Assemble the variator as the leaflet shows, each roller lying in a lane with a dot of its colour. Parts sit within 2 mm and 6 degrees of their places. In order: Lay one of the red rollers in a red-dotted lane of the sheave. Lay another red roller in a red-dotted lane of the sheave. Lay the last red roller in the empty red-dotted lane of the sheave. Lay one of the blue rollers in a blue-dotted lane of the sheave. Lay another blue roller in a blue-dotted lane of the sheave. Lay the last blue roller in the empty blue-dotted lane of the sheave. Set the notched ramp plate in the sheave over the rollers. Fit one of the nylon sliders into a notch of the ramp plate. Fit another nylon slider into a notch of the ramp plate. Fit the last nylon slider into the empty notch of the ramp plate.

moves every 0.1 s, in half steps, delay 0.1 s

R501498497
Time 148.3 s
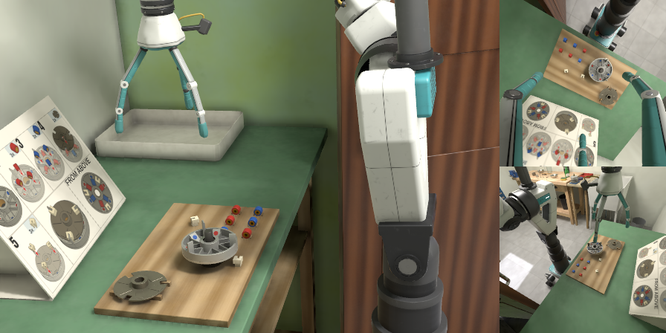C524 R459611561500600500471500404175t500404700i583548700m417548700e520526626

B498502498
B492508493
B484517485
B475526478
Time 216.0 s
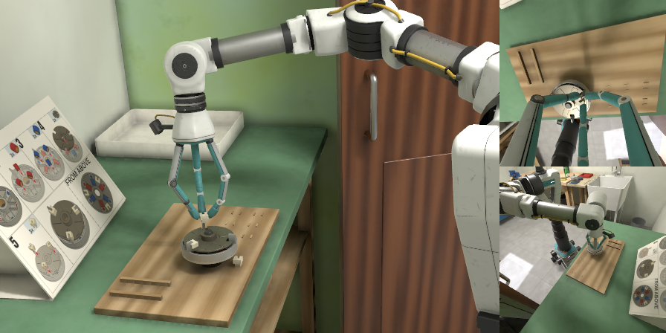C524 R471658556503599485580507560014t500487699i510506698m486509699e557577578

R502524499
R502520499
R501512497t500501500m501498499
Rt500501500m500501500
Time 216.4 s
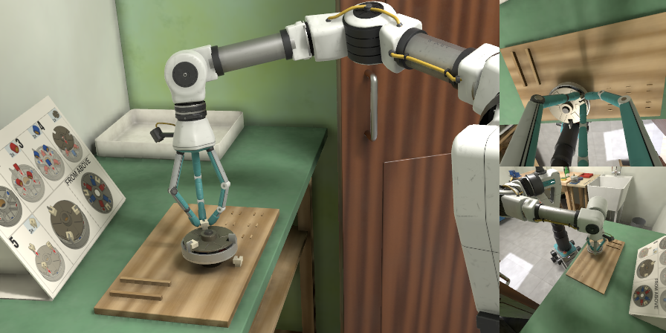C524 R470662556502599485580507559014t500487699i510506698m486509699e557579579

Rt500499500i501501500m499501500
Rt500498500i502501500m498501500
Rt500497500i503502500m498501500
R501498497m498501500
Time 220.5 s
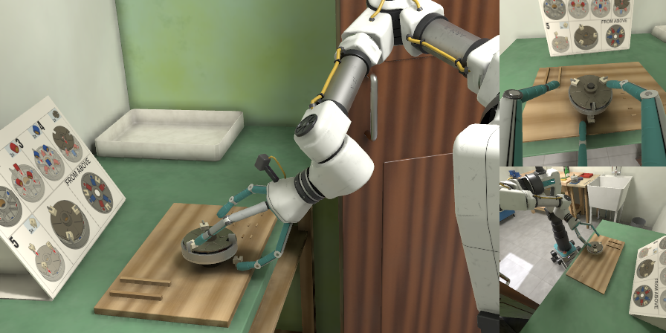C524 R480663537424559527557541572109t500439700i553530700m447530700e569572585

R479508507
R487504510
R496502515
R506500524
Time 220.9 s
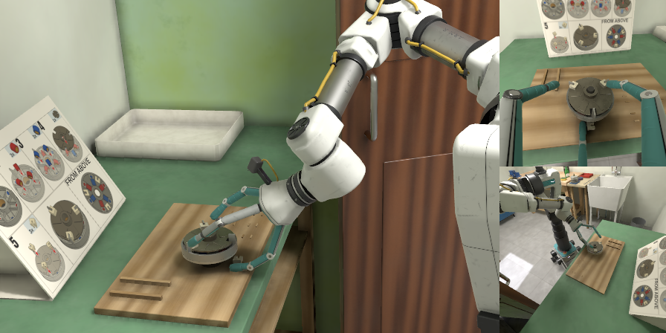C524 R477664539423558527557541572109t500439700i553530700m447530700e568574585

R510498528
R512498532m499502500e538492516
R514498536
R514500537m499502500
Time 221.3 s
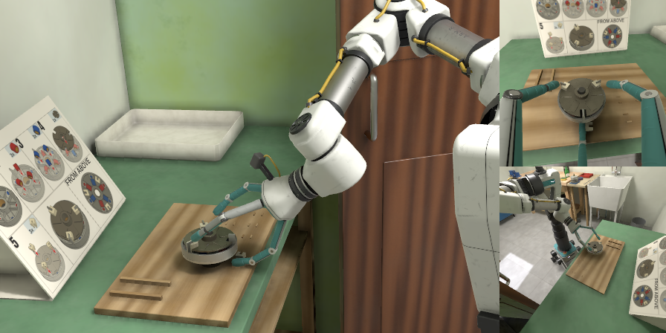C524 R478664544423558527557541572109t500439700i553530700m447530700e573573587

R514498537
R514498536
R513500534m498503500
R511500530
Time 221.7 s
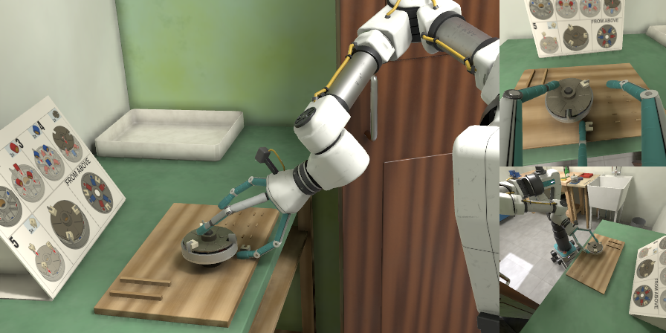C524 R481664550423558527557541572109t500439700i553530700m448530700e580573590

R509500525
R508498512m498504500
R508496499
R513494490m497505500e503492501
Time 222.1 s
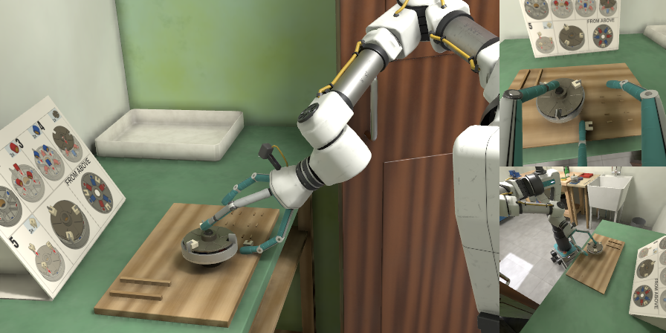C524 R482664554423558527557541571108t500439700i553530700m448529700e585573592

R518492487e505492502
R515492489m496503499
hold
Rm498500500
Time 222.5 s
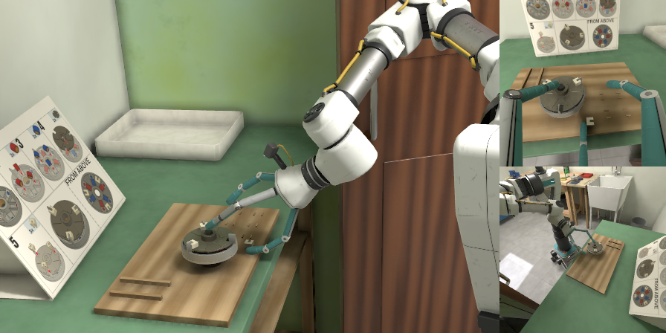C524 R485664553423558527556541572111t500439700i553530700m446533699e586572592

Rm500499500
Rm500498500
Rm501498500
R501492497498496496500t500505500i495497500m504497500
R500484500493490490500t500510500i490495500m509494501
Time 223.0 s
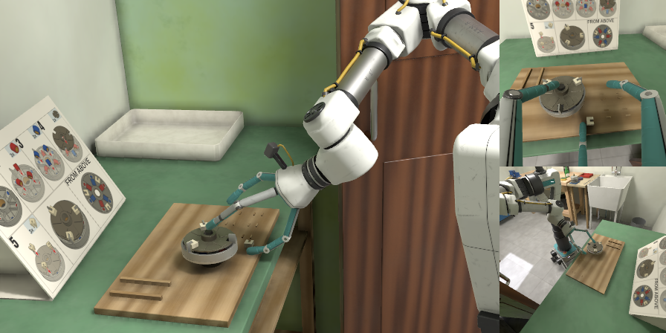C524 R485664553423558527556541572110t500439700i553530700m446532699e586571592

R504474505488482479500t500511500i490494500m511493501e560450502
R508468508484472468500t500511500i490494500m510494500e576438499
R510468507478466461500t500512500i490494500m510494500e574432494
R508474508478464460500t500512500i490494500m510494500e557456495
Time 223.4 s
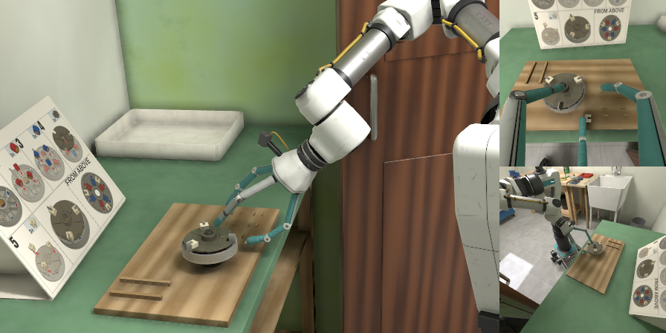C524 R486661553430570515554538575081t500454700i540523700m458524700e593565592

R505482507478466461500t500512500i489494500m511494500e543500507
R504494509480464461500t500513500i489494500m511494500e529550522
R507508510481460452500t500513500i489494500m511494500e501584528
R508518508480454445500t500512500i489494500m511494500
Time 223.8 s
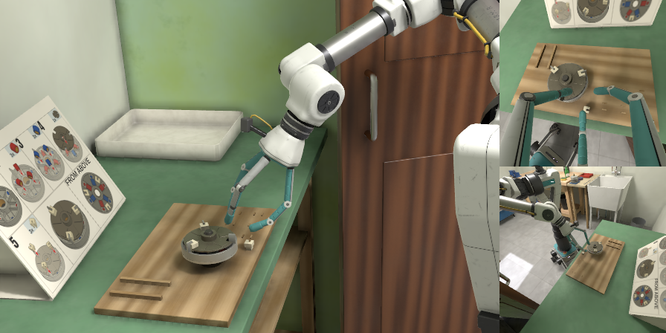C524 R488660554447585495548535581048t500471700i526515700m472516700e600561592

R506524504484452444500t500506500i495497500m505497500
R503526497486454449500t500503500i496497500m505497500
R499524494490464458500t500504499i496498499m505497499
R499520494493474470500t500500499i498499500m503498500
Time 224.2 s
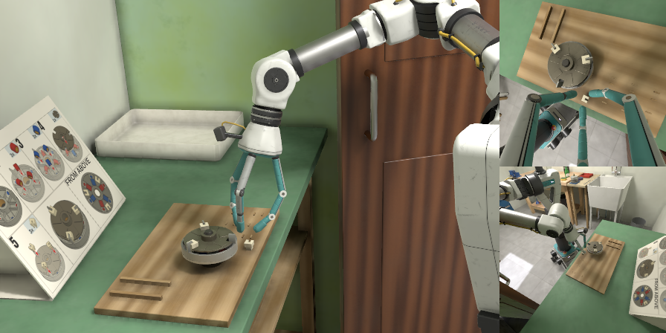C524 R491665554479595477536529589028t500480700i518510700m481511700e591572593

R500514496t500499500
R501508497
R502502499502498499500
hold
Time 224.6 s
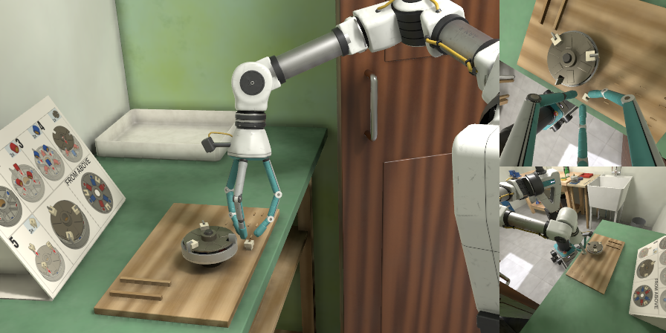C524 R492668554491596473531528591026t500480700i517510700m483510700e583575591

hold
hold
R502514495500498500500
R502530495500496500500
R501534497
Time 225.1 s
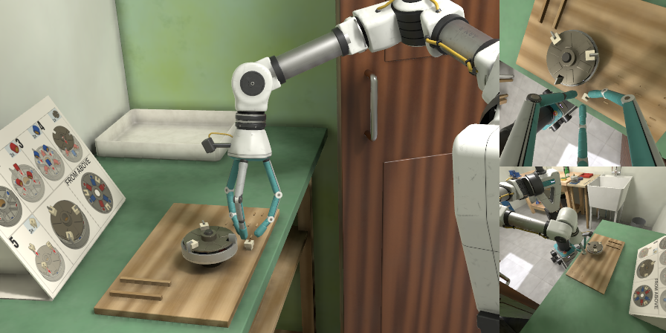C524 R492669554491596474531528591026t500480700i517510700m483510700e583575591

R499524498t500503500i497498500m503498500
R499510498t500506500i495497500m505497500
Rt500502499i498499499m503498499
Rt500503499i496498499m504498499
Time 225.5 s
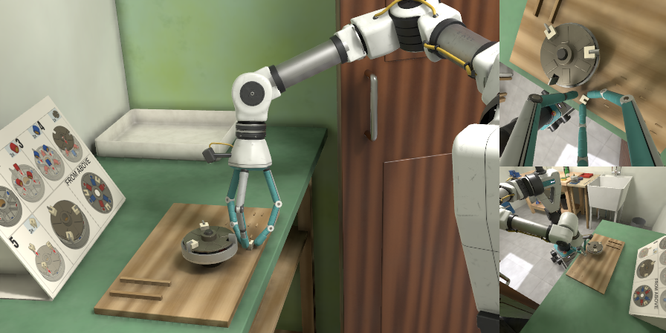C524 R492673554492596474529528592020t500484700i514508700m486508700e582578592

R501496497t500503499m505498498
R501482497500508500500i496498499
R502466495500520500500
R501452493500544500500e522464501
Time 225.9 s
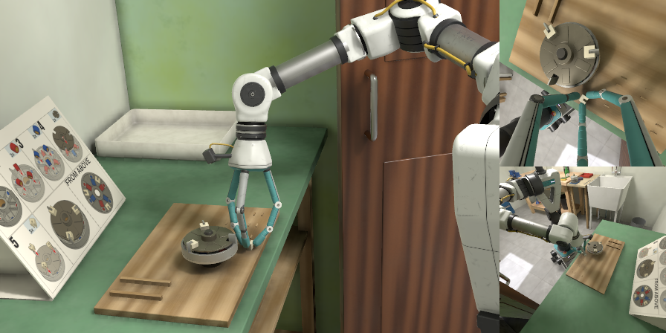C524 R492673554491596474530528591015t500487699i513507699m487506699e582578592

R501446488500566500500e529450496
R497446484500584500500
R495448478500592500500
R491454475500596500500e510450487
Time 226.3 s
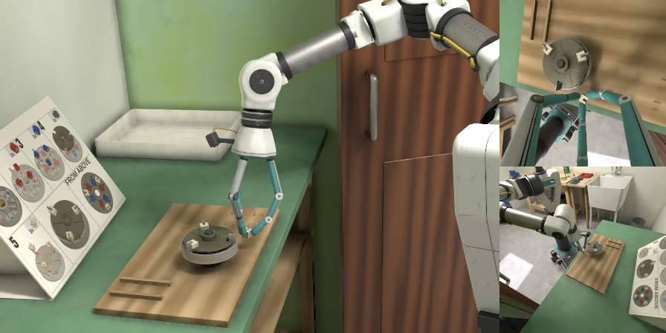C524 R492665553484596478557528577015t500488698i513506699m487506699e586570591

R489458470500598500500e496452482
R485464465500598500500e480450474
R480466461500598500500e465456470
R476472456500594500500
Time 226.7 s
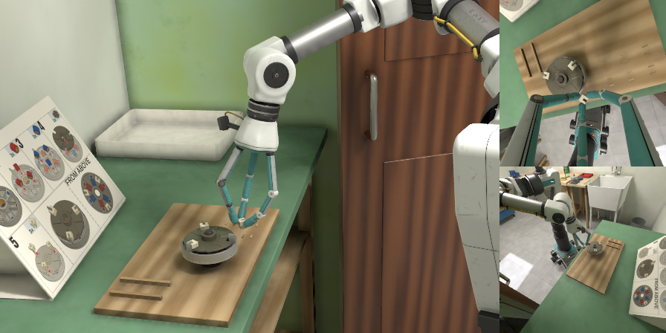C524 R489659549474596490589528536015t500488698i513506699m487506699e586561588

R473478455500590500500
R475486459500574500500
R479494463500554500500
R487500475500532500500
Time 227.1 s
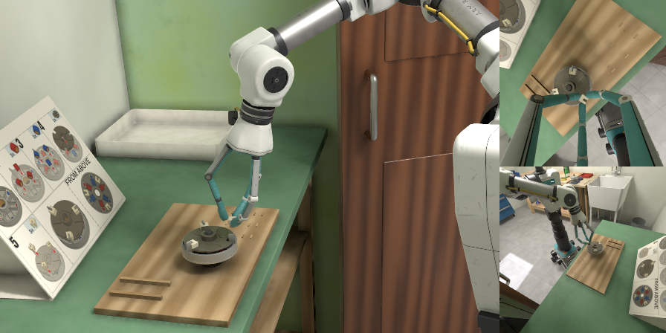C524 R485655544473596503595528488015t500488698i513506699m487506699e577552581

hold
hold
hold
R501500497
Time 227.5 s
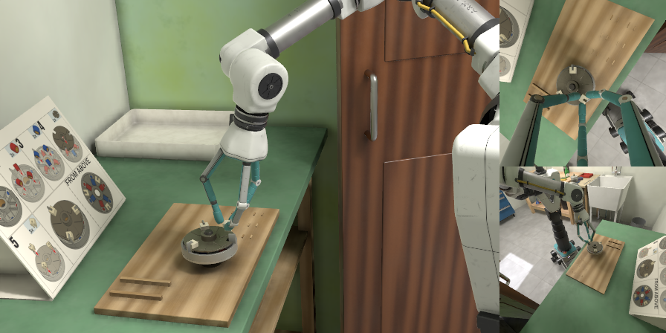C524 R483655541473596507593528475015t500488698i513506699m487506699e573549577

hold
hold
hold
R499500498501500497500
R498504496502500495500
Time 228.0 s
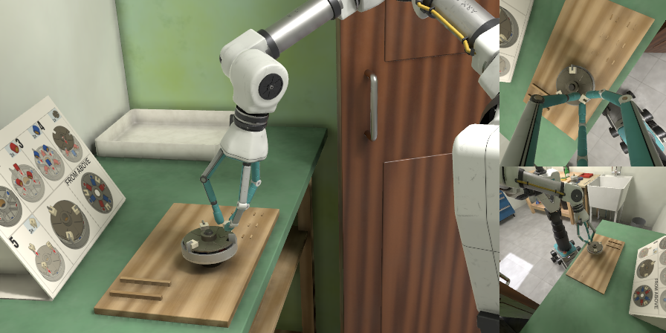C524 R483656541473596507593528475015t500488698i513506699m487506699e573550577

R498512496
R500520496
R503524497
R503522497
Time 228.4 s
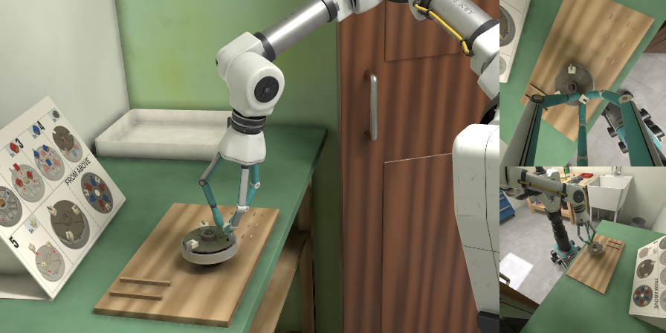C524 R483657541476597508593526475015t500488698i513506699m487506699e571550576

R501518497
R501514497
Rt500499501i498500500m502500500
Rt500496501i501502500m499502500
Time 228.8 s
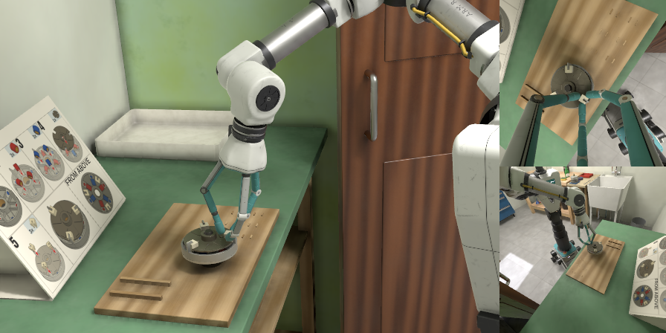C524 R483661541476597508593526475015t500488698i513506699m487506699e570552577

Rt500494500i503503500m497503500
Rt500495500m497503500
hold
hold
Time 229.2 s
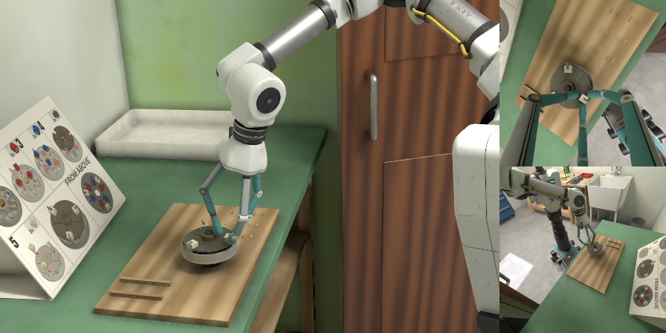C524 R484662541476597508593526475023t500482699i516509699m485509699e570552577

hold
R499476498
R499452498497500499500t500497500i503502500m497502500
R498414495492498497500t500491500i508505500m492505500e531480506
R499386492485498496500t500486500i512507500m488507500
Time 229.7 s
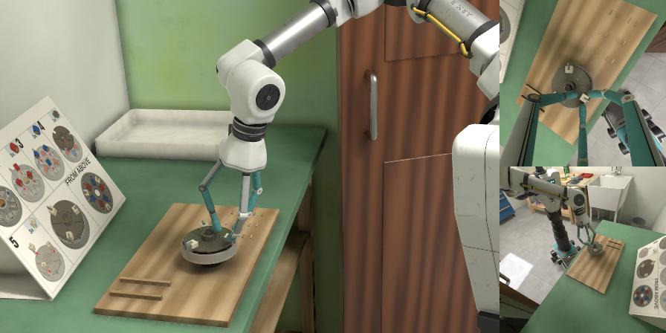C524 R483659541476597508593525475026t500480699i517510699m483510699e571551577

R495368485480498494500t500487500i512507500m488507500
R497368479477498493500t500492500
R496390476482498493500i503502500
R497418477487498495500
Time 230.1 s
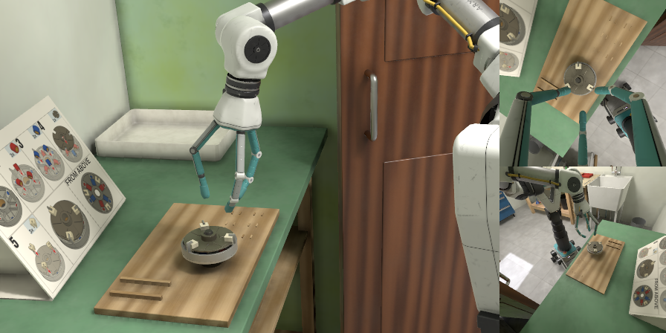C524 R483640539479598498594520474058t500465699i531518699m469518699e577548578

R496452482
hold
hold
hold
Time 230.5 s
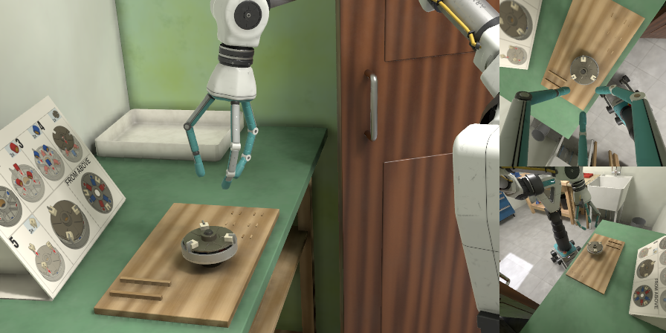C524 R483629536481598492595516473060t500464699i531518699m469518699e577547578

R501498497
hold
hold
hold
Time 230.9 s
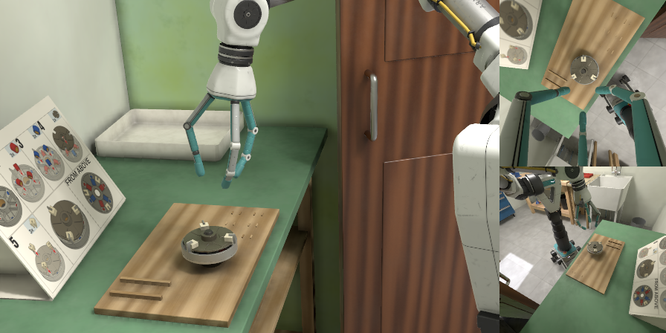C524 R483629536481598492595516473060t500464699i531518699m469518699e577547578

hold
hold
hold
hold
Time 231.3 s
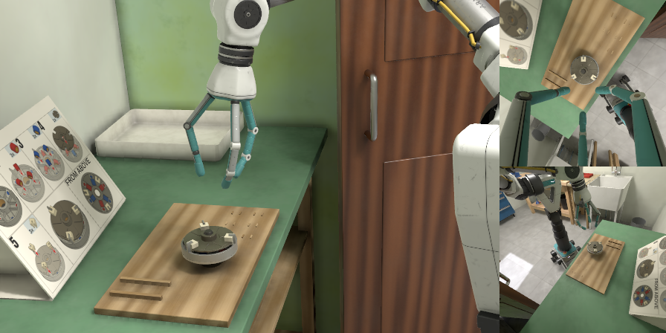C524 R483629536481598492595516473060t500464699i531518699m469518699e577547578

done
